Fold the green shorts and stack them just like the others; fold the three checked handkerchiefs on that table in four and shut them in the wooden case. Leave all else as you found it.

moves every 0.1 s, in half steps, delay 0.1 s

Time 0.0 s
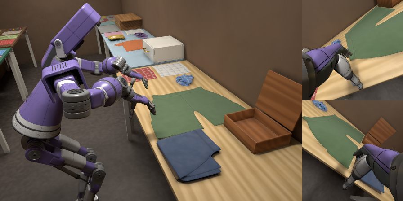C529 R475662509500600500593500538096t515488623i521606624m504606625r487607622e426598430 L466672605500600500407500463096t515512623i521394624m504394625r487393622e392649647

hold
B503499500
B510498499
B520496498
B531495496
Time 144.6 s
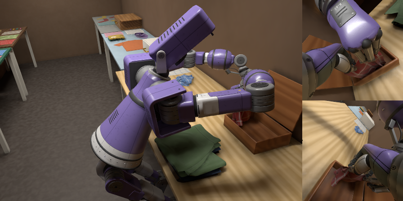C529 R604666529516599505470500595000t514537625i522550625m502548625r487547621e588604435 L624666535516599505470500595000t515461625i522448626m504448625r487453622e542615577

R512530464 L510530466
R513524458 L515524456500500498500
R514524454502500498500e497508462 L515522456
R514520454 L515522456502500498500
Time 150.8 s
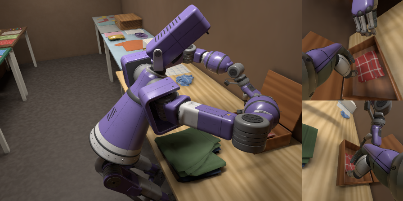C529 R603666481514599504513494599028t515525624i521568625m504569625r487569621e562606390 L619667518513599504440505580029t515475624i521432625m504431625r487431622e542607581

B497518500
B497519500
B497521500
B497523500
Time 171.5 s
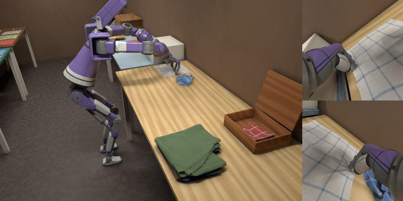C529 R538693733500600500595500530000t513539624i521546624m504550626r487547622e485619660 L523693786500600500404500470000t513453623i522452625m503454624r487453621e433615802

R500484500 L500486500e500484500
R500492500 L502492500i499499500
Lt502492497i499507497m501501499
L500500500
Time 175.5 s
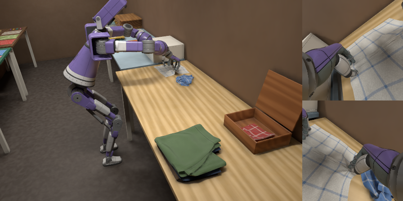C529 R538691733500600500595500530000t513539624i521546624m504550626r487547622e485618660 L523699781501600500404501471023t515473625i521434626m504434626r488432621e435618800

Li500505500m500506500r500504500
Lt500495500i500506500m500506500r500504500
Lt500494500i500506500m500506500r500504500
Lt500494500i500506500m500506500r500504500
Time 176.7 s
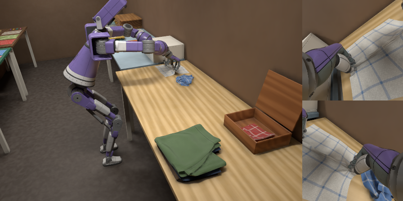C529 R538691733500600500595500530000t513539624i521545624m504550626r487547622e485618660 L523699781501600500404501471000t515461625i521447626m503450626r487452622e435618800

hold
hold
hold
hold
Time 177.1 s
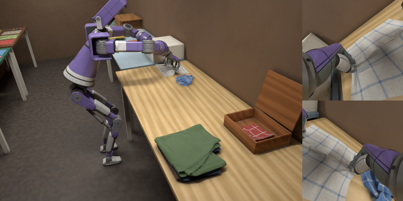C529 R538691733500600500595500530000t513539624i521545624m504550626r487547622e485618660 L523699781501600500404501471000t515459625i522447626m502453624r488453621e435618800

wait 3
R500498500 L499492506
R500494500 L497480510500500502500
R498486500 L499462510e497472506
R498480498 L499448508
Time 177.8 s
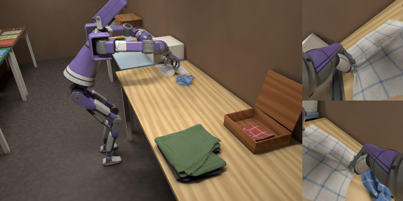C529 R538690733500600500595500530000t513539624i521545624m504550626r487547622e485617660 L522696783500600500404500471000t515459625i523447626m502453624r488453621e434615801

R500474498 L499442506
R500468500 L499442506
R502458500 L499442504
R500452500 L499444504
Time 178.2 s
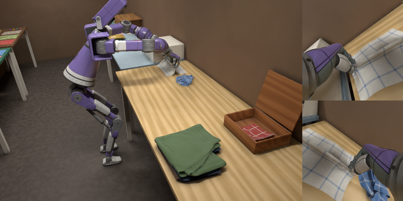C529 R538683733500600500595500530000t513539624i521545624m504550626r487547622e485614658 L522683784501600500404501471000t515459625i523447626m502453624r488453621e432609803

R500446500e501466494 L499442504e492466501
R500442498 L499440504
R502442498 L498444502
R502442498 L500444502
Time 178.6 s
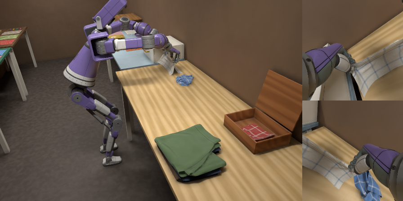C529 R538671733500600500595500530000t513539624i521546624m504550626r487547622e485607657 L522670784501600500404501471000t515459625i523447627m502453624r488453621e430602804

R502444498 L501446504
R502444498 L499448504
R500454500e496470497 L499456504
R500468498 L500470502
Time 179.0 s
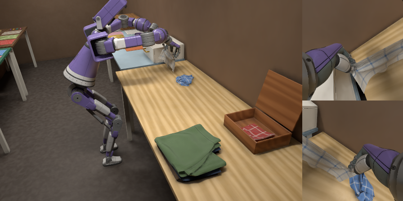C529 R538659733500600500595500530000t513539624i521546624m504550626r487547622e484601656 L522658785501600500404501471000t515459625i523447627m502453624r488453621e428597805

R502484498 L500486502
L500496502
hold
hold
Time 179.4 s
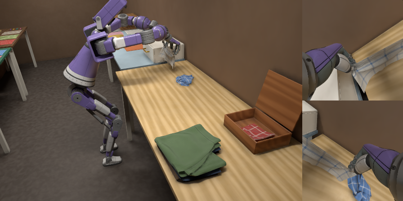C529 R538655733500600500595500530000t513539624i521546624m504550626r487547622e484600656 L522655785500600500404500471000t515459625i523447627m502453624r488453621e428597805

hold
hold
hold
hold
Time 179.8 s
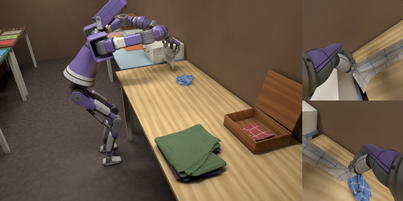C529 R538655733500600500595500530000t513539624i521546624m504550626r487547622e484600656 L522655785501600500404500471000t515459625i523447627m502453624r488453621e428597805

hold
hold
hold
hold
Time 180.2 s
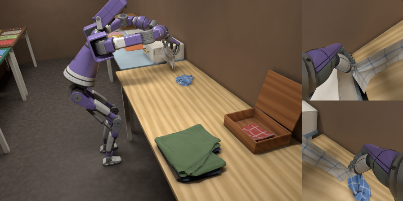C529 R538655733500600500595500530000t513539624i521546624m504550626r487547622e484600656 L522655785501600500404500471000t515459625i523447627m502453624r488453621e428597805

hold
hold
hold
hold
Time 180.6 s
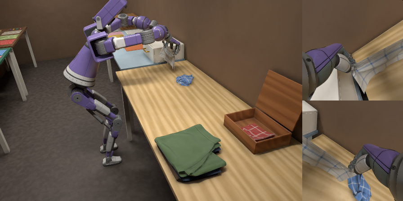C529 R538655733500600500595500530000t513539624i521546624m504550626r487547622e484600656 L522655785501600500404500471000t515459625i523447627m502453624r488453621e428597805

R497510494501500496500 L496510499502498498500e498494500
R491520489503500492500 L491520491503498494500
R484532482504500485500 L484530484506500485500
R479540478504500481500 L478540483508500481500
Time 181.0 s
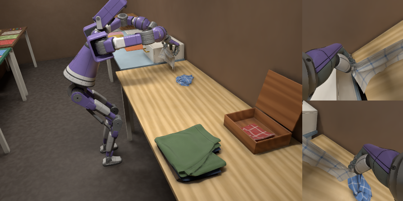C529 R536659731507600502595493530000t513539624i521545624m504550626r487547622e484601652 L520659783506600502405507470000t515459625i523447627m502453624r488453621e426597806

R474542483506500481500 L472544485506500481500
R470542488506500481500 L470542488506500481500
R466542488506500483500 L466542488506500483500
R464540486506500485500 L464540488504500485500
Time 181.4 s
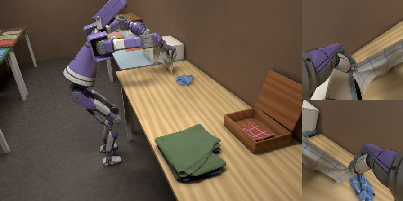C529 R530667729520598506593479529000t513539624i521545624m504550626r487547622e484606646 L514667780520598507407521471000t515459625i523447626m502453624r488453621e422603811

R462538487504500487500e500522486 L462538489502500488500e480528515
R462534487503500492500 L460534489503500490500e480522515
R462530487501500494500 L460532489503500492500e481526512
R460530487501500492500 L460532489503500492500e483528510
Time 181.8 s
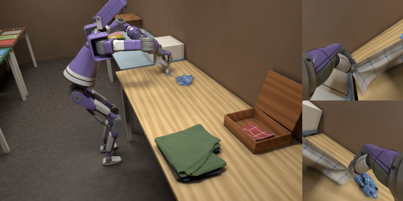C529 R522675726528596509591471529000t513539624i521545624m504550626r487547622e484611643 L506675777528595509409530472000t515459625i523447626m502453624r488453621e417609814

R460532487503500492500 L460532489501500494500e483524510
R462532487503500494500 L460532489501500494500e485526508
R462530487501500494500 L460532487503500494500e487530506
R462530487501500494500 L462530489503500494500e487526506
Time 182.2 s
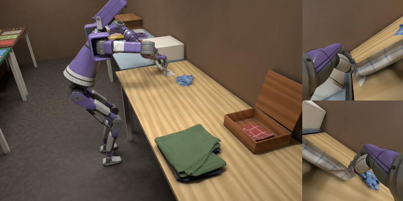C529 R513681723534594511589465528000t513540624i521545624m504550626r487547622e484616642 L497681774534594511411535472000t515459625i523447626m502453624r488453621e414614816

R462534487501500494500 L462532489501500494500e488526504
R464532486501500494500 L462532489501500494500e488526504
R464532488501500494500 L462532489501500494500
R462534489501500494500 L462534489501500496500
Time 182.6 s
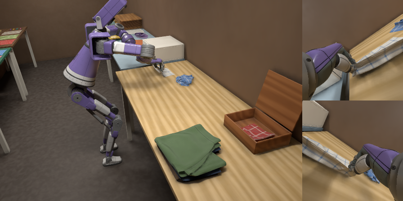C529 R505688721538592512587460528000t513540624i521545624m504550626r487547622e483623642 L489688772538592511413540473000t515459625i523447626m502453624r488453621e412620816

R464534488501500496500 L465534490503500496500
R466532488501500496500 L466534490503500496500
R474526489 L473526491501500496500
R481518492500500498500t506533483m501489494e499514506 L481518494e500512498
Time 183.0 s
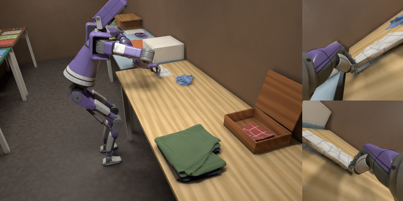C529 R498695719541590513586457527000t513540624i521545624m504550626r487547622e482630642 L482695770542590513414544473000t515459625i523447626m502453624r488453621e410627816

R490510497e501504506 L490510499
hold
hold
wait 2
R498500498 L496500499
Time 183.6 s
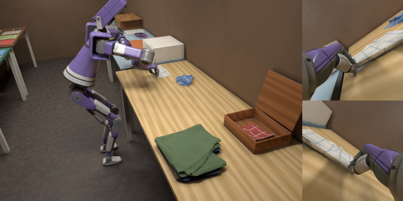C529 R497696718541590513586457527000t513540624i521545624m509551626r487547622e482631643 L481696769542590513414544473000t515459625i523447626m502453624r488453621e410627816

R491500495 L490500497500500502500
R485500494498500502500 L481500496499500504500
R483500494499500504500 L477500493499500504500
R485502494499500504500 L481500494
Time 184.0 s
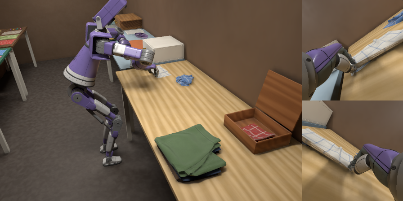C529 R494696718540591512586458527000t513540624i521545624m508551626r487547622e482631642 L478696768540591512413542473000t515459625i523447626m502453624r488453621e409627817

R489502495 L485500496500500502500
hold
R498500498
hold
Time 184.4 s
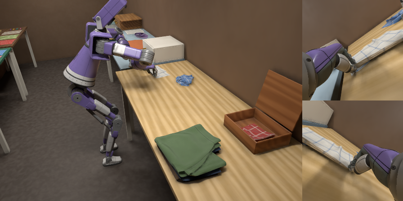C529 R492696717539591512587459527000t513540624i521545624m508551626r487547622e482632642 L475696768539591512413541473000t515459625i523447626m502453624r488453621e408628817

hold
R500500500499500504500t506532485 L498500500499500504500t504466483r500499500
R498500498497500508500t504522491i499492496m496494496r500505501 L496500499497500508500t502477489i497513494m502502498r499494501
R496500499498500512500t502502498i500510502m497505499r499513501e504484498 L492500499495500511500t501498497i498497499m501489501r498484503
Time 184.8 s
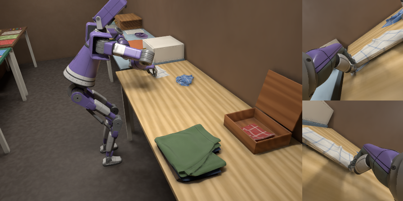C529 R492696717537592512588461528000t513540624i521546624m508551626r487547622e482631642 L475696767537592512412539473000t515459625i523447627m502453624r488453621e408627817

R494500497496500513500t502487501i500519502m498513500r499517500 L490502497496500513500t500513499i499493498m501482501r500485500
R494498497496500513500t503483501i500520501m499512500r501512499 L490500497496500513500t499517500i500486499m501487500r500483500e502484502
R492498499498500512500t501485501i499516500m499512500r501508499 L489500495496500513500t499517501i500487499m501488500r501493499
R492498499497500508500t500494499i500506499m499506499r501505500 L487500496497500508500t500507501i500492501m500494501r501495499
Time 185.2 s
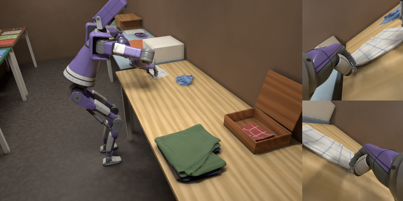C529 R490696716528596509591470528020t515529625i522564626m505563626r487564622e482628641 L472696767529595509409530471019t515470624i521436625m504437624r487434622e408624818

R492500497499500504500t500499500 L487500496499500506500i500499500m500496501
R492500499499500504500i500499500 L485500496
R492500497 L487500494498500502500t500499500
R492498497498500502500 L487502496499500504500
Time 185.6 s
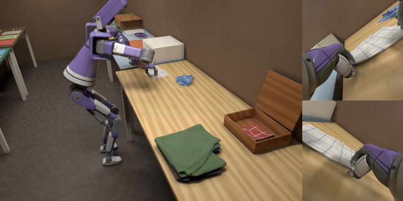C529 R488696716524597508592475529027t515526624i521568625m504568625r487568622e482628641 L469697766525597508408526471027t515474625i521433625m504432625r488432621e407624818

R492500497498500502500 L487502496
R492500499501500504500 L487500496500500502500
R492500499 L487500496500500502500
R494498499498500502500 L490500497498500502500
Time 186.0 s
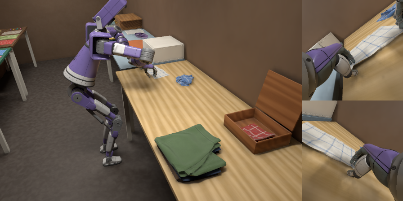C529 R486696715522597507593477529027t515526625i521567625m504568625r487568622e482628640 L466697765522597507407524471026t515474624i521433625m504432625r488432621e406625818

R496498499 L492500499
L496500499
hold
hold
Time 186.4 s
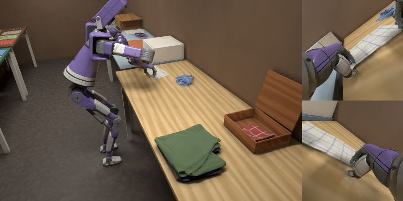C529 R485696715521597506593478529027t515526625i521567625m504568625r487568622e482628640 L465697764522597506407523471026t515474624i521433625m504432625r488432621e405625818

hold
R500490500t500495500i500505500m500505500r500506500 L502486500500500502500t500506500i500494500m500495500r500494500
R502478500500498502500t500494500i500506500m500506500 L506472501501502504500e502474504
R508464501499494506500 L516462502499506506500e499462506
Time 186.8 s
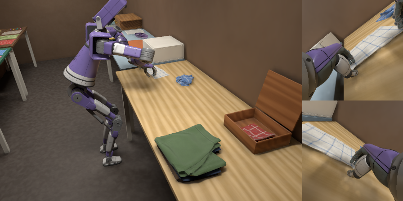C529 R486694715521598506593478530034t515523625i521571625m504571625r487572622e482626639 L465694764520598506407521471034t515478624i521428625m504429625r488428621e406622819

R515456504495490511500 L527454503497510508500m500498500e495456507
R521458507495486511500 L537456505498514512500
R525462509495484511500 L543460509498516512500
R523470507497488508500e500460482 L539468507497512508500
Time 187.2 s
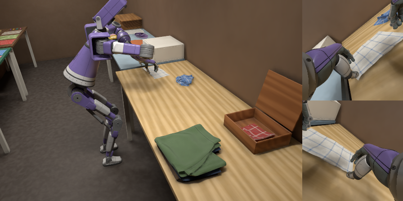C529 R489685716513599505591486539038t515520625i521573625m504573625r487574622e482617635 L473685765513599503403513480038t515480624i521427625m504427625r488426621e405613820

R517478506499492506500 L529478504497508506500
R508488503499496504500 L514490502
L506496501500502500500
hold
